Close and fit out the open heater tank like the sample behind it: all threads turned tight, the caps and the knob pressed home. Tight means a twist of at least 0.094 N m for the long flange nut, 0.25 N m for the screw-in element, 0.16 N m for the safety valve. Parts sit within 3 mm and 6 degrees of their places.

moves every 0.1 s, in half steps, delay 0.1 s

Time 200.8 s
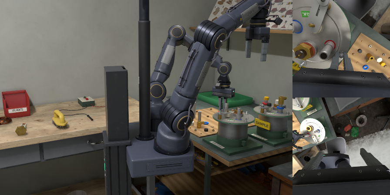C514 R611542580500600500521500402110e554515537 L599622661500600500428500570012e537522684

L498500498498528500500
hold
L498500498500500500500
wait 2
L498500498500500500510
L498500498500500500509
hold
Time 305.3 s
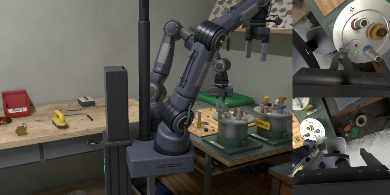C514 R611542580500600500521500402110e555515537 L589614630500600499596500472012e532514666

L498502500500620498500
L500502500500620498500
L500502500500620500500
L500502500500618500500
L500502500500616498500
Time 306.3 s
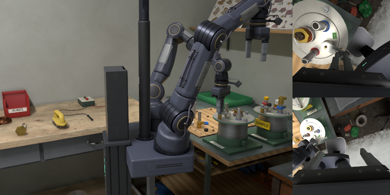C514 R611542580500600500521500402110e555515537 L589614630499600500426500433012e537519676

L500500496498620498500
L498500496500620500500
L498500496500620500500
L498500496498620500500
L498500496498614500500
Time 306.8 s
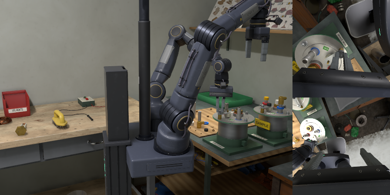C514 R611542580500600500521500402110e554515537 L589614630500600501405500532012e540522681

L498500496500574500500
L498500498500530500500
hold
hold
L496500498498500500510
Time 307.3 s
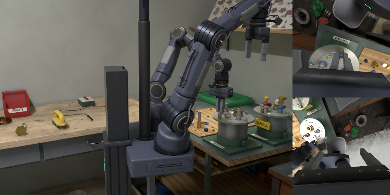C514 R611541580500600500521500402110e554515537 L589614630500600501435500576012e542524684

L496500498498500500509
hold
hold
hold
hold
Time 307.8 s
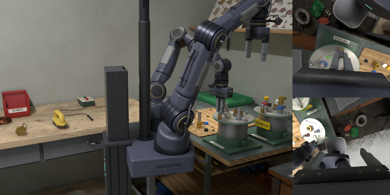C514 R611542580500600500521500402110e554515537 L589614630500600500435500576016e542524684

L498498498500492500500
L498498500500454500500
L498498500500414500500
L498498500500390500500e491490483
L498498500500386500500
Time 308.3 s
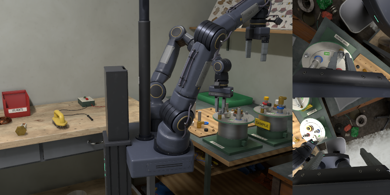C514 R611542580500600500521500402110e554515537 L589614630500600500410500543021e541523682

L498500500500388500500
L498498500500386500500
L498498500500386500500
L498498500500386500500
L498500500500386500500
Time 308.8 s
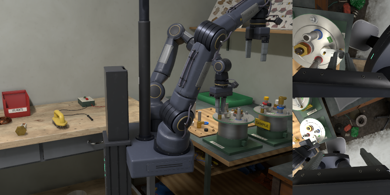C514 R611542580500600500521500402110e555515537 L589614630500600500417500445021e538520677

L498500500500386500500
L498498500500386500500
L498498500500386500500
L498498500500386500500
L498500500500388500500
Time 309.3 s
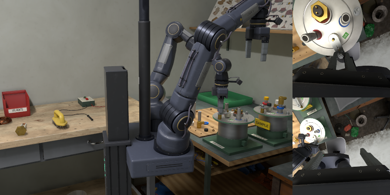C514 R611542580500600500521500402110e555515537 L589614630500600500505500400021e535517672

L498500500500386500500
L496500500500388500500
L496498500500388498500
L498498500500384498500
L498498500500386500500
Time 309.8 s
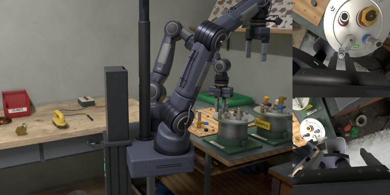C514 R611542580500600500521500402110e555515537 L589614630500600500588500453021e533515667

L498498500500386500500e497496488
L498500500500386500500
L498500502500386500500
L498500500500386500500
L498498500500392498500
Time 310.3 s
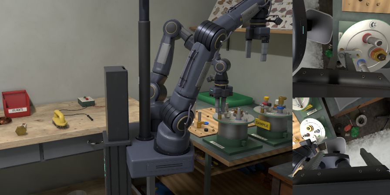C514 R611542580500600500521500402110e555515537 L589614630500600500591500542021e531513662

L498498500500422498500e490494471
L498498500500460500500e491494469
L498500500500478500500e493496465
L498500500500482500500e489496463
L496500500500482500500e489496459
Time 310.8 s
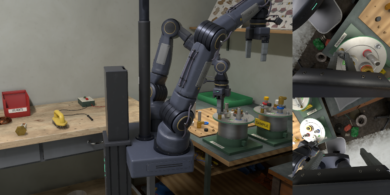C514 R611542580500600500521500402110e555515537 L589614630500600500549500587021e529512655

L498498500500482500500e490496457
L498498502500480500500e490498457
L498498502500482500500e489500461
L498500500500490500500
hold
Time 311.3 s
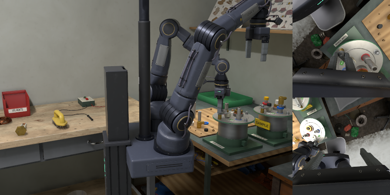C514 R611542580500600500521500402110e555515537 L589614630500600500534500594021e526511644

hold
hold
L498498502500500500479
hold
hold
hold
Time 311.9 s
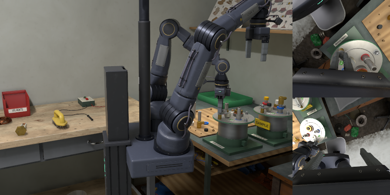C514 R611542580500600500521500402110e555515537 L589614630500600500534500594013e526511644

hold
hold
L496500500500524500500e499500492
L496500500500570500500
L496500500500604500500
L496500500500614500500
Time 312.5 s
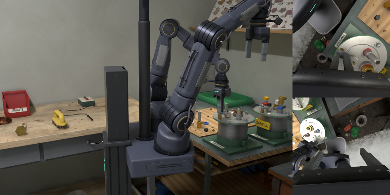C514 R611542580500600500521500402110e555515537 L589614630500600500562500578012e526511644

L496500500500616500500
L498500500500618500500
L498500500500616500500
L498500500500616500500
L498500500500616500500
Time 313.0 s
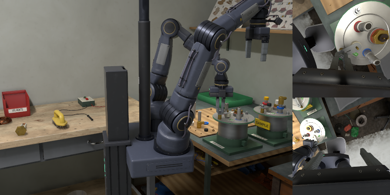C514 R611542580500600500521500402110e554515537 L589614630500600500599500484012e528512653

L498500500500616500500
L498500500500616500500
L498500500500618500500
L498500500500616500500
L498500498500618500500
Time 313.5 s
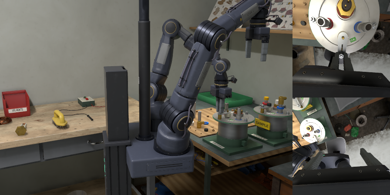C514 R611542580500600500521500402110e555515537 L589614630500600500535500406012e530513660

L498500498500616500500
L498500498500616500500
L498500498500618500500
L498500498500616500500
L498500498500616500500
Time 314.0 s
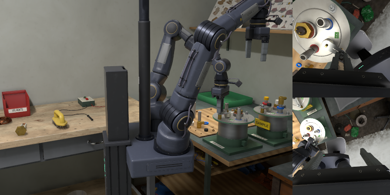C514 R611542580500600500521500402110e555515537 L589614630500600500436500423012e532514666

L498500498500618500500
L498500498500618500500e509506511
L498500498500614500500
L498500498500614500500
L498500498500618500500
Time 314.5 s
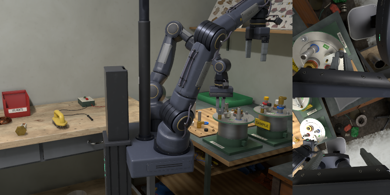C514 R611542580500600500521500402110e554515537 L589614630500600500402500519012e534516670

L498500498500590500500
L496500498500548500500
hold
hold
L496500498500498500510
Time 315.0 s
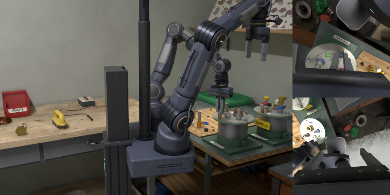C514 R611542580500600500521500402110e554515537 L589614630500600500425500566012e536517673

L496500498500498500509
hold
hold
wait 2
L500498500500492500500
L498498500500454500500
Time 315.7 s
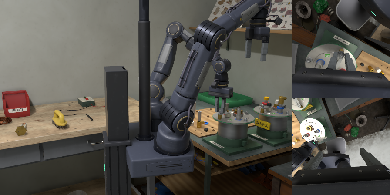C514 R611542580500600500521500402110e554515537 L589615630500600500424500565021e536517673

L498500500500410500500
L498500500500386500500
L498498500500384500500
L498498500500384500500
L498498500500384500500
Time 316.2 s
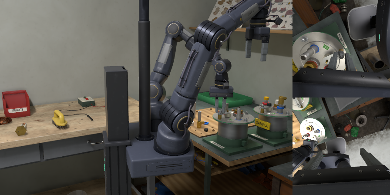C514 R611542580500600500521500402110e554515537 L589615630500600500400500497021e535516669

L498500500500382500500
L498500500500384500500
L498500500500384500500
L498498500500384500500
L496498502500384500500
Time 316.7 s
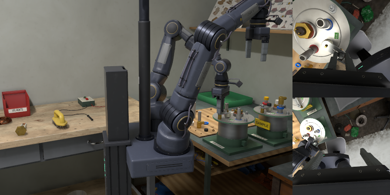C514 R611542580500600500521500402110e554515537 L589615630500600500453500412021e533514664

L496498500500384500500
L498498500500382500500
L498500500500382500500
L498500500500386500500
L498500500500384500500
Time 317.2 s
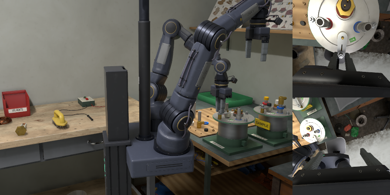C514 R611542580500600500521500402110e555515537 L589614630500600500545500411021e530513659

L498498500500384500500e491494467
L498498500500386500500
L498498500500384500500
L498500502500382500500
L498500502500384500500
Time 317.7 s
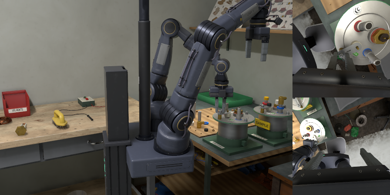C514 R611542580500600500521500402110e554515537 L589615630500600500600500505021e528512651

L498498500500384500500
L498498500500384500500
L498500500502390500500e486504433
L498500502502422500500e486506431
L498498500500462498500
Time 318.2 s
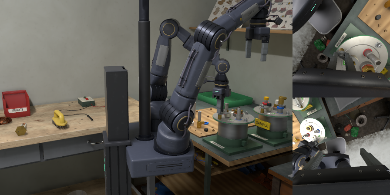C514 R611542580500600500521500402110e555515537 L589615630500600500546500589021e525512640

L498498502500480498500e494504475
L498500502500484500500
L498498500500484500500e498504474
L498498500500486500500
L498500500500492500500
